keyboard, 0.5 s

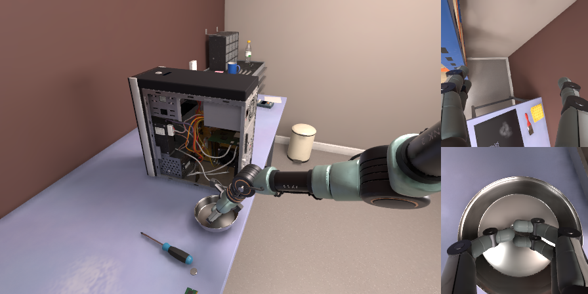R -20 607 549, -42 87 27, 54 0 84, 0, tips 0 -9 129, 12 7 130, -12 5 130. L -424 -45 -550, -61 73 -30, -76 -43 49, 126, tips 0 75 145, 12 -74 147, -12 -74 147. Camera 631, 0 52 85, 100 -1 0

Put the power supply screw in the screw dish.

R> z10 thumb 0 -8 0 index 0 9 1 middle 0 8 0
